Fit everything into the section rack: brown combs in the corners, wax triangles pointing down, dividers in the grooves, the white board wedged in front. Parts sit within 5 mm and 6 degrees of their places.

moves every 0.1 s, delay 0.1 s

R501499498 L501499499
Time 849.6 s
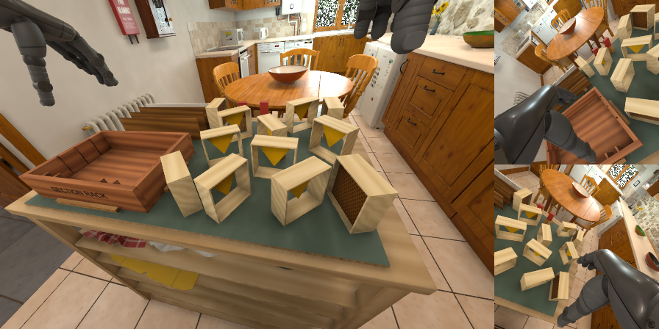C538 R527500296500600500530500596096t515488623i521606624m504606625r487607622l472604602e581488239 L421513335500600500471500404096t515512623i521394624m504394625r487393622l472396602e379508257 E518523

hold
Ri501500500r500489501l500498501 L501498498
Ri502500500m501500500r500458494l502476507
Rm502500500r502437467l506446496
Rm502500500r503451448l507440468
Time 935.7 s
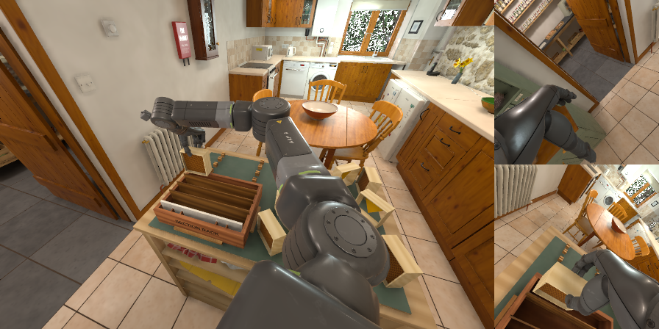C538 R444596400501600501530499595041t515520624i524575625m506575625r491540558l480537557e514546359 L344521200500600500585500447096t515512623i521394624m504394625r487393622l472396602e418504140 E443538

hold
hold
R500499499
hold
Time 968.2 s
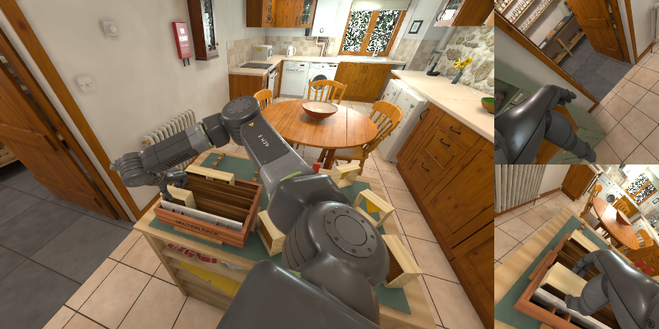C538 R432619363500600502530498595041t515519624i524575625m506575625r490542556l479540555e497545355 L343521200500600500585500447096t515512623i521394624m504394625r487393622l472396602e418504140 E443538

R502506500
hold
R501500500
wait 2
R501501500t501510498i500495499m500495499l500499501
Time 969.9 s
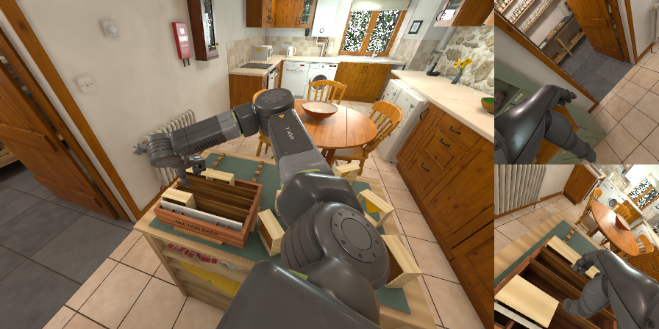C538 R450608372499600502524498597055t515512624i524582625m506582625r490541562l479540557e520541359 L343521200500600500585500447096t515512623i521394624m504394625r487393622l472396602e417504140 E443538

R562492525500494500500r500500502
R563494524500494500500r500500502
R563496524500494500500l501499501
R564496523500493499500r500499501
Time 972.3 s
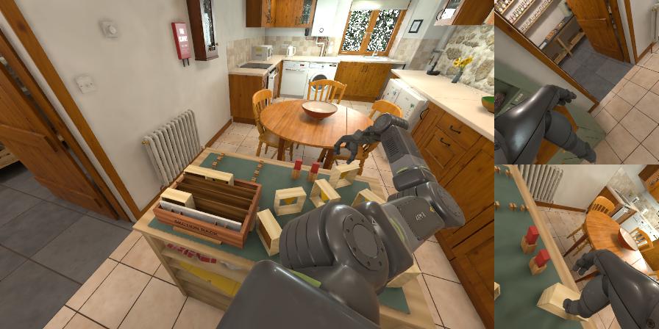C538 R609612409499600501469499595055t515512624i524582625m506582625r490540566l479539560e594576315 L343521200500600500585500447096t515512623i521394624m504394625r487393622l472396602e416504141 E443538

R512510499
hold
R499499500
hold
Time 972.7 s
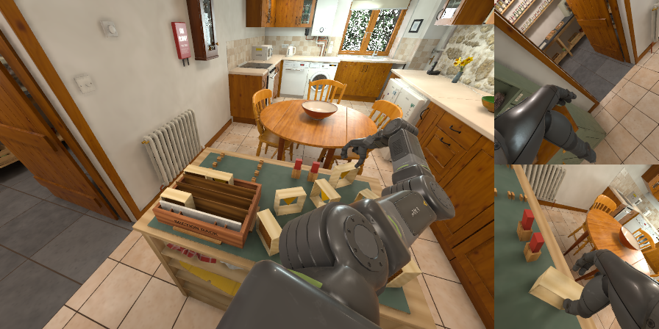C538 R614615409499600501467499594055t515512624i524582625m506582625r490540566l479539560e593576317 L343520200500600500585500447096t515512623i521394624m504394625r487393622l472396602e416504140 E443538

hold
R498505500
R498511500
R499514500
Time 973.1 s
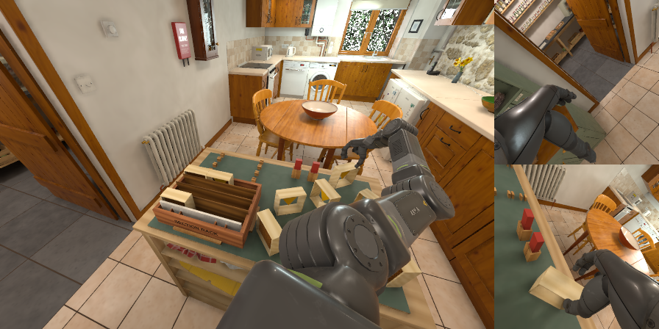C538 R614617409500600501467499594055t515512624i524582625m506582625r490540566l479539560e593577317 L343520200500600500585500447096t515512623i521394624m504394625r487393622l472396602e416504141 E443538

R499513500
R498511500
R498508500
hold
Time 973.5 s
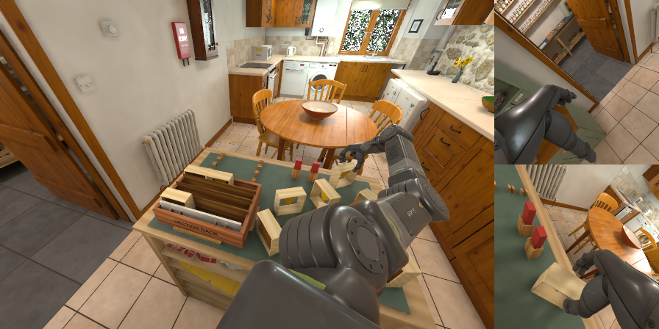C538 R614622409500600501467499594055t515512624i524582625m506582625r490540566l479539560e592579317 L343520200500600500585500447096t515512623i521394624m504394625r487393622l472396602e416504140 E443538

R499500499
hold
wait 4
R497498500
R496498500
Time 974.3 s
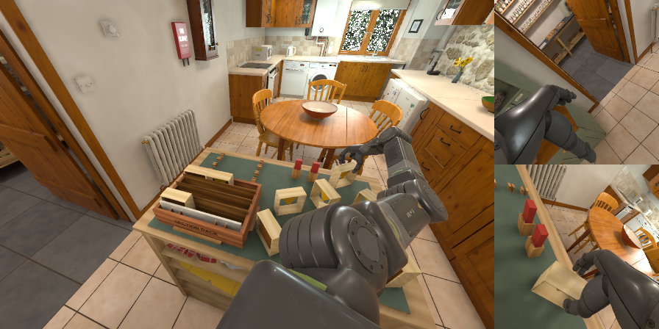C538 R614623409500600501467499594055t515512624i524582625m506582625r490540566l479539560e592579317 L343520200500600500585500447096t515512623i521394624m504394625r487393622l472396602e416504140 E443538

hold
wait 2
R498499499
hold
hold
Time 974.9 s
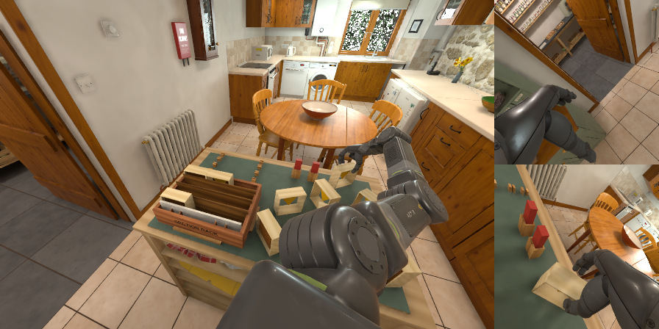C538 R613623409500600501467499594055t515512624i524582625m506582625r490540566l479539560e592579317 L343520200500600500585500447096t515512623i521394624m504394625r487393622l472396602e416504140 E443538

hold
Rt500506500i500494500m500495500
Rt500512500i500489500m500489500
Rt500512500i500488500m500488500
Rt500504500i500499500m500499500l500500499
Rt501510498i499498499m500499498r500500498l500500498
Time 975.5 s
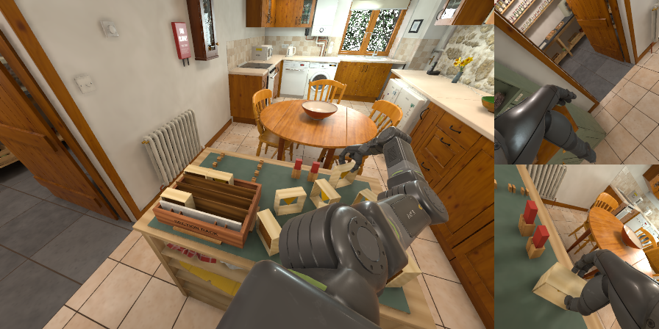C538 R613623409500600501467499594042t515517625i524574626m506574626r490540566l479539560e592579317 L343520200500600500585500447096t515512623i521394624m504394625r487393622l472396602e416504140 E443538

Rt502518497i499495499m500496498r500500497l501500497
Rt501516497i499493499m500493498r500500497
Rt501516497i499490498m500490498r500500497l501501497
Rt501516497i499489498r500500497
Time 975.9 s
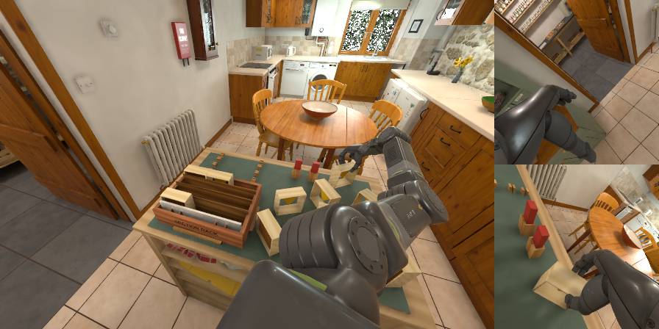C538 R613623409500600501467499594041t515520624i524576625m506576625r490540562l479539556e592579317 L343520200500600500585500447096t515512623i521394624m504394625r487393622l472396602e416504140 E443538

Rr500500497l500500498
Rr500500497l500500498
Rl501499501
Ri499491499
hold
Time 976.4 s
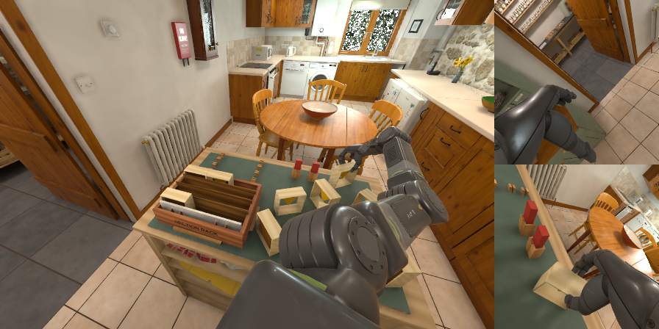C538 R613623409500600501467499594041t515519624i524575625m506575625r490540559l479539555e592579317 L343520200500600500585500447096t515512623i521394624m504394625r487393622l472396602e416504140 E443538

Rl501499502
Rt501517496
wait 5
R498488500
R498476499
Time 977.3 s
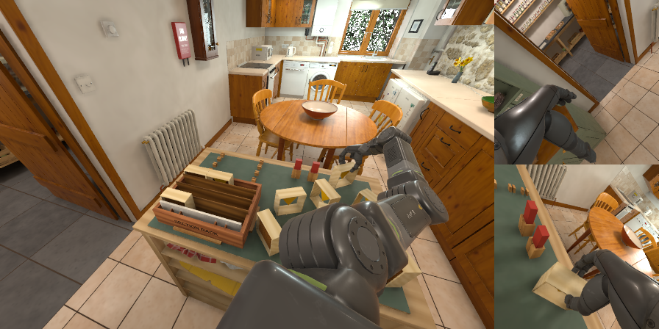C538 R613623409500600501467499594041t515519624i524575626m506575625r490540559l480538557e592579316 L343520200500600500585500447096t515512623i521394624m504394625r487393622l472396602e416504140 E443538

R496459499500498500500
R491448497500496499500
R475445492500490499500
R459451485500483498500
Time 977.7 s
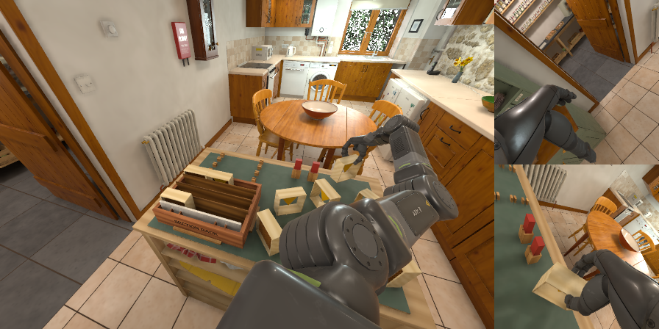C538 R612609408500600501465499594041t515519624i524575626m506575625r490540559l480538557e594574316 L343520200500600500585500447096t515512623i521394624m504394625r487393622l472396602e416504140 E443538

R446460481500476498500
R440468479500473498500
R436476477499471499500
R435480477499471499500
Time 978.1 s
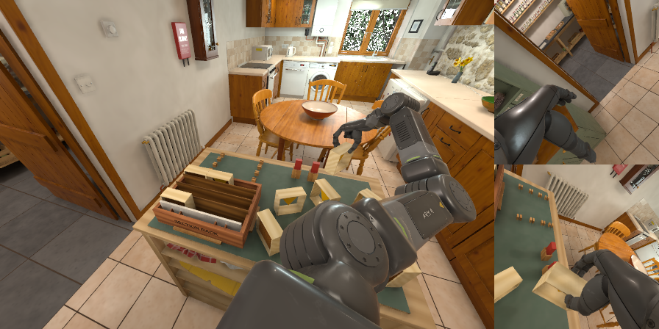C538 R593593402503600502439500580041t515519624i524575626m506575625r490540559l480538557e597571313 L343520200500600500585500447096t515512623i521394624m504394625r487393622l472396602e416504141 E443538

R433483476499470498500
R433486476499470498500
R432488476499470498500
R432490477499470499500e491500517
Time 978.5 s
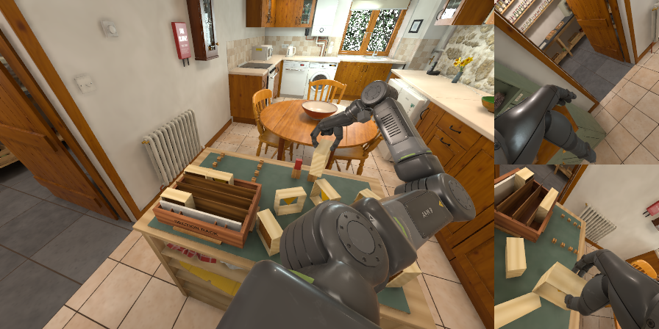C538 R568586392505600503413503549041t515519624i524575626m506575625r490540559l480538557e596571314 L343520200500600500585500447096t515512623i521394624m504394625r487393622l472396602e416504141 E443538

R432492476500470499500
R432493476500469499500
R432494476499469498500
R431495476499469498500
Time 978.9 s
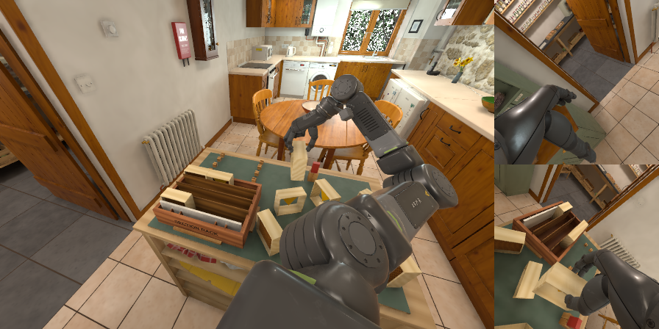C538 R542583382506600505401506510041t515519624i524575626m506575625r490540559l480538557e593569321 L343521200500600500585500447096t515512623i521394624m504394625r487393622l472396602e416504140 E443538

R431497476499470498500e477488533
R432498476499470499500
R432498476500470499500
R433500476500470499500
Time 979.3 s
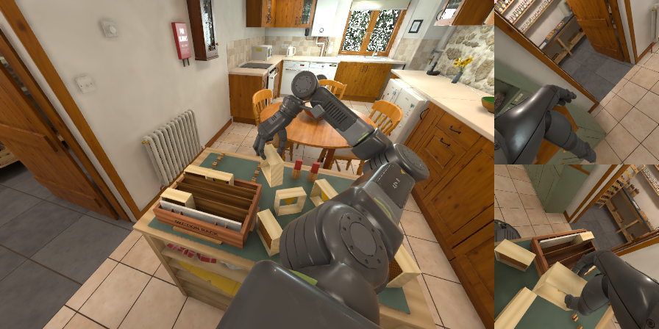C538 R512582371507599507407509464041t515519624i524575626m506575625r490540559l480538557e581562337 L343521200500600500585500447096t515512623i521394624m504394625r487393622l472396602e417504140 E443538

R433502476500470498500
R433503476499470498500
R434505476499470498500
R435507477500471499500
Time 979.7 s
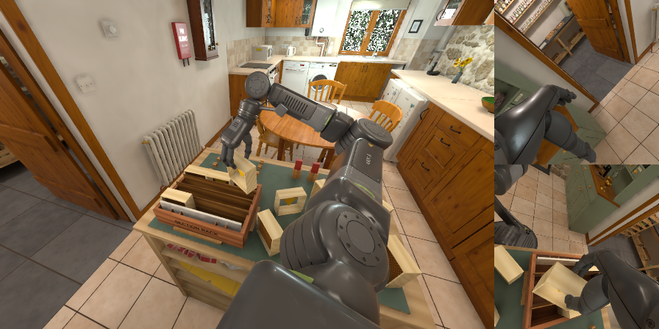C538 R489582363507599510427512432041t515519624i524575626m506575625r490540559l480538557e567554348 L343521200500600500585500447096t515512623i521394624m504394625r487393622l472396602e417504140 E443538

R438510477500472499500
R443513479500474499500e438483517
R458516484500481499500
R473516490500487499500
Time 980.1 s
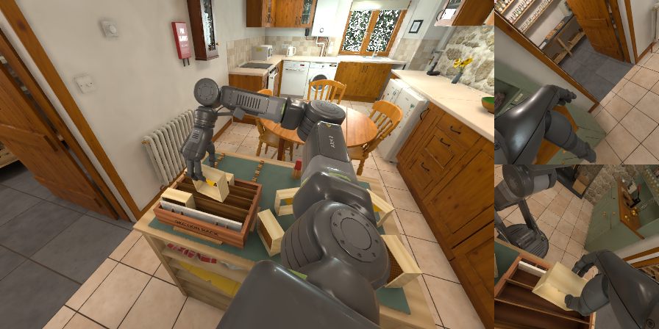C538 R462587353505599512463513408041t515519624i524575626m506575625r490540559l480538557e538545359 L343521200500600500585500447096t515512623i521394624m504394625r487393622l472396602e417504140 E443538

R488510495500494500500
R497503498
hold
R502499500
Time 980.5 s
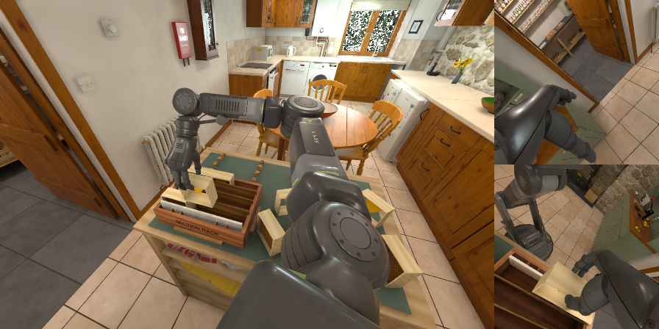C538 R457591351504599512470513405041t515519624i524575626m506575625r490540559l480538557e534545359 L343521200500600500585500447096t515512623i521394624m504394625r487393622l472396602e417504140 E443538

hold
hold
hold
R502499500
hold
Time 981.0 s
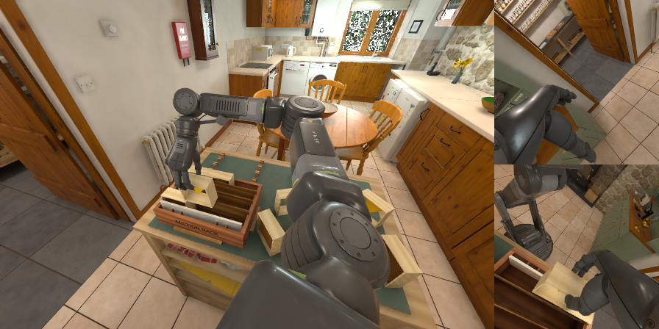C538 R457591351504599512470513405041t515519624i524575626m506575625r490540559l480538557e534545359 L343521200500600500585500447096t515512623i521394624m504394625r487393622l472396602e417504140 E443538

hold
hold
hold
R500506499
R501513499
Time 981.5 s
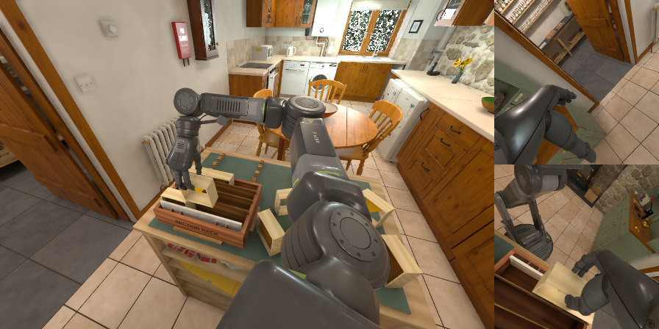C538 R457591351504599512470513405041t515519624i524575626m506575625r490540559l480538557e534545359 L343521200500600500585500447096t515512623i521394624m504394625r487393622l472396602e417504140 E443538

R501515499
R501512500
R501509500
R501508500
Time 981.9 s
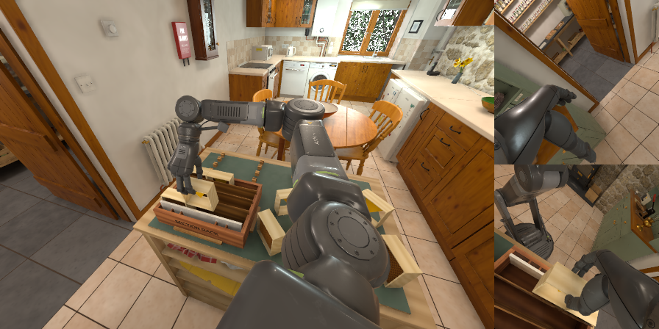C538 R457596351504599512470513405041t515519624i524575626m506575625r490540559l480538557e534547359 L343521200500600500585500447096t515512623i521394624m504394625r487393622l472396602e417504140 E443538

R500506497
R499504496
R499504496
R500504499
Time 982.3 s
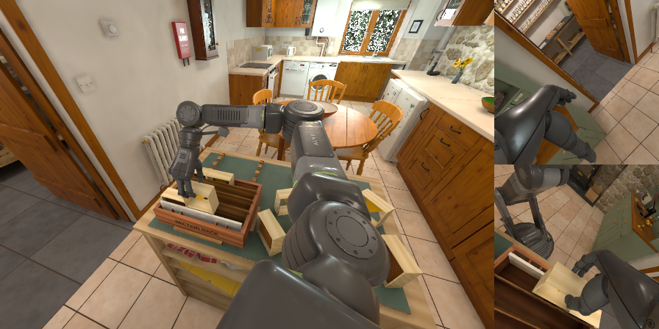C538 R457599350504599512470513405041t515519624i524575626m506575625r490540559l480538557e534548359 L343521200500600500585500447096t515512623i521394624m504394625r487393622l472396602e417504140 E443538

R501503500
hold
hold
hold
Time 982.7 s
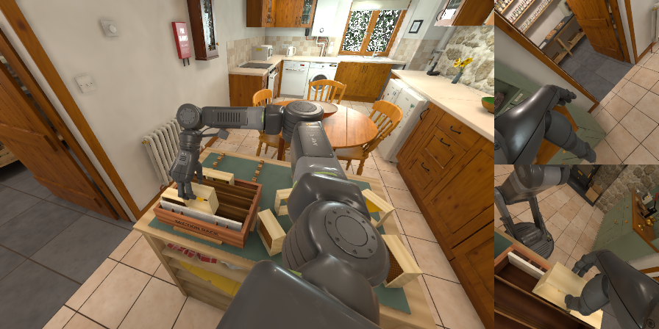C538 R457601350504599512470513405041t515519624i524575626m506575625r490540559l480538557e534548359 L343521200500600500585500447096t515512623i521394624m504394625r487393622l472396602e417504140 E443538

R502503506495500502500
R503507512490501503500
R505510514488501503500
R504512511490500503500
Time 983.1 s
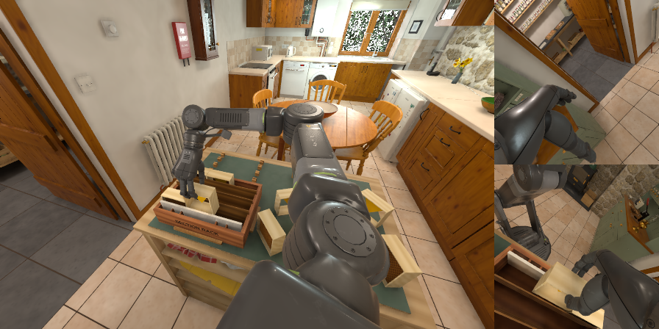C538 R458603353501600502469502405041t515519624i524575626m506575625r490540559l480538557e535550360 L343521200500600500585500447096t515512623i521394624m504394625r487393622l472396602e417504140 E443538

R502515507
R500518503
R499523500
R499526500500500500500e495504501
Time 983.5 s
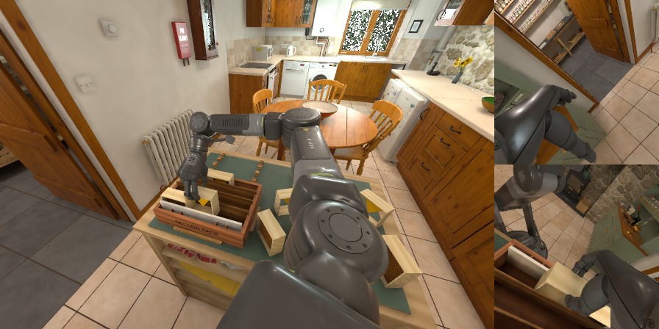C538 R458611355500600497469497405041t515519624i524575626m506575625r490540559l480538557e534553360 L343521200500600500585500447096t515512623i521394624m504394625r487393622l472396602e417504140 E443538

R499524500
R500519500
R500514499
R501510499
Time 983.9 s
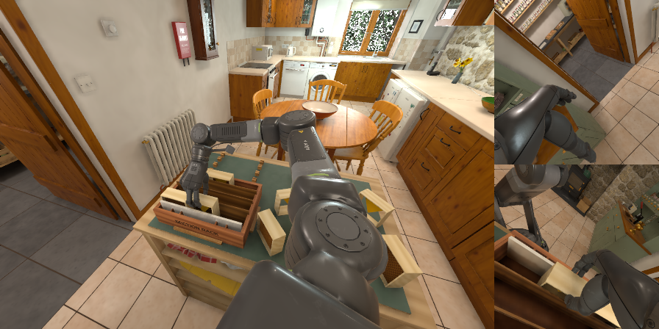C538 R458619355500600497469497405041t515519624i524575626m506575625r490540559l480538557e533554360 L343521200500600500585500447096t515512623i521394624m504394625r487393622l472396602e417504140 E443538

R500504500
hold
hold
R501499499
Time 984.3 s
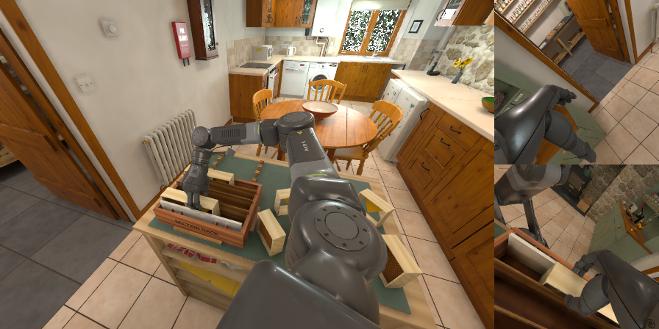C538 R458621355500600497469497405041t515519624i524575626m506575625r490540559l480538557e532555360 L343521200500600500585500447096t515512623i521394624m504394625r487393622l472396602e417504140 E443538

hold
Rt500509498i500495499m500495499l500499501
R500500500t499500500i500499500m500499500l500500501
Rt500499500i500501500m500501500l500501500
R500499499t500499500i500502500m500502500l500501500
R501495499t500499500i500503500m500503500
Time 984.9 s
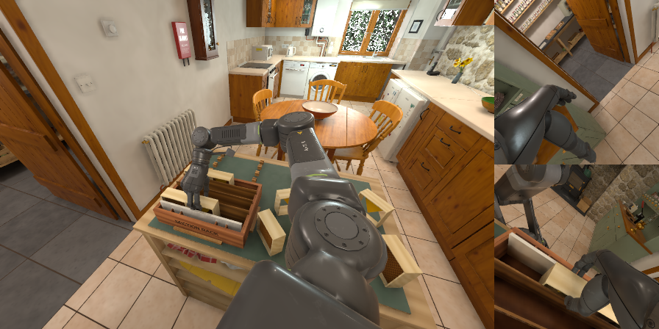C538 R458621355500600497469497405044t515517624i524575626m506576625r490540559l479538557e532555360 L343521200500600500585500447096t515512623i521394624m504394625r487393622l472396602e417504140 E443538

R501489500t500498500i500503500m500503500l501500500
R500484500t500495500i500505500m500504500r500500502l501500501
R500481500r500500504l500500501
R500483500m500502500r500499503l500501502
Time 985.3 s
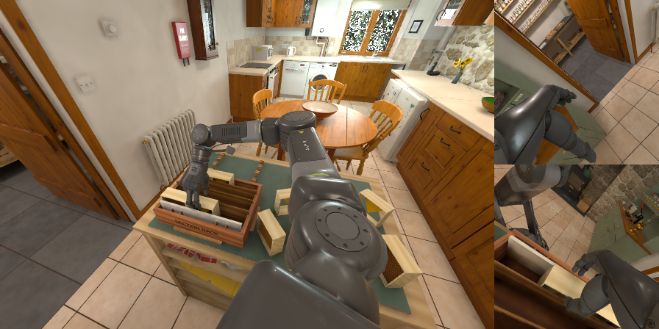C538 R458617355500600497469497405052t515513624i524581626m507580625r491540560l479538557e533554360 L343521200500600500585500447096t515512623i521394624m504394625r487393622l472396602e417504140 E443538

R501490500r500500502
Rr500500502
hold
Rr500500502l500500501
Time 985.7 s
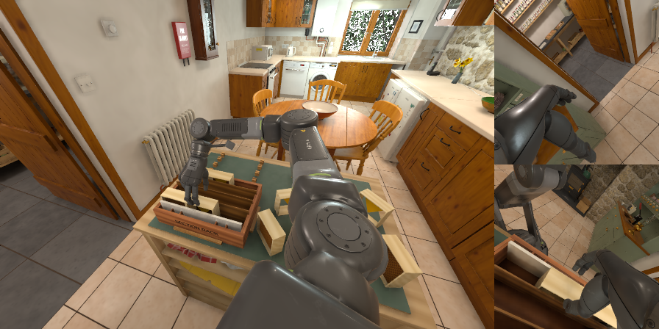C538 R458613355500600497469497405055t515512624i524582626m507582625r491540563l479539559e534554360 L343521200500600500585500447096t515512623i521394624m504394625r487393622l472396602e417504140 E443538

hold
Rr500500502 B501501494
Rr499501501 B503502484
B506504471
R499499500 B509506459
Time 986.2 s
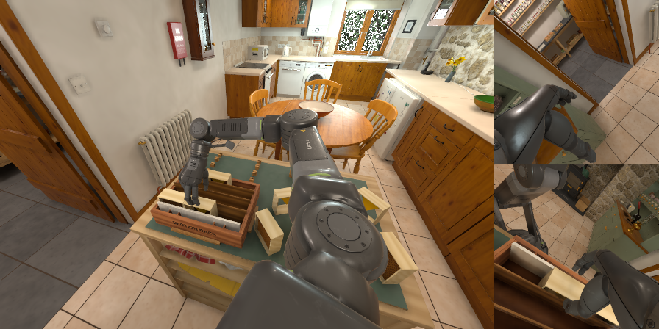C538 R458613355500600497469497405055t515512624i524582626m507582625r490540566l479539560e532554360 L343520200500600500585500447096t515512623i521394624m504394625r487393622l472396602e418504139 E443538

B511509449
B513510439
B515510432
B517511425
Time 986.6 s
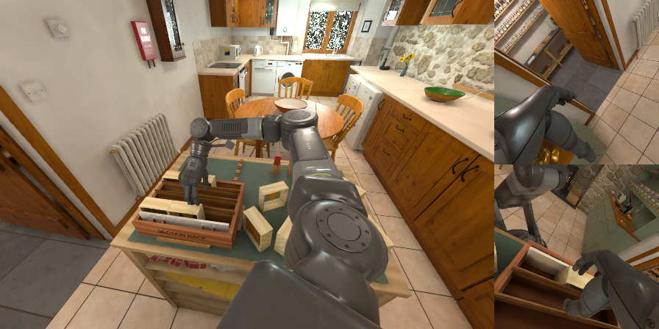C538 R458613355500600497469497405055t515512624i524582626m507582625r490540566l479539560e533554360 L343521200500600500585500447096t515512623i521394624m504394625r487393622l472396602e417504141 E443538

B518512422
B519512419
B519512417
B518512417
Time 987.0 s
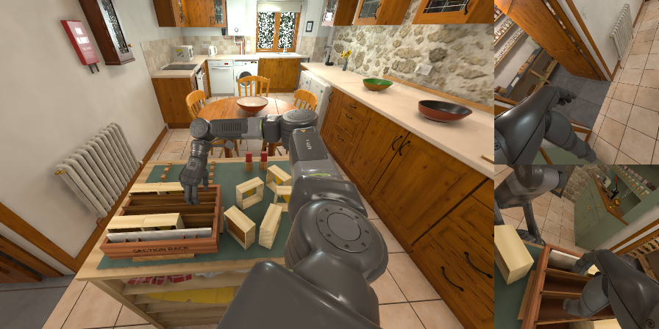C538 R458613355500600497469497405055t515512624i524582626m507582625r490540566l479539560e531554361 L343521200500600500585500447096t515512623i521394624m504394625r487393622l472396602e421504138 E443538

B517512421
B517511426
B516510433
B513508441
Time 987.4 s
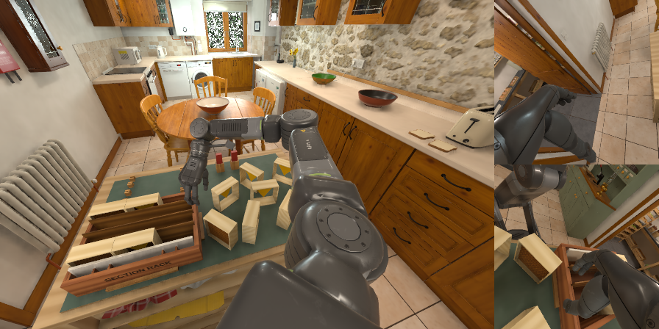C538 R458613355500600497469497405055t515512624i524582626m507582625r490540566l479539560e534554360 L343521200500600500585500447096t515512623i521394624m504394625r487393622l472396602e417504140 E443538

B510507451
B508506461
B506505474
B503502486
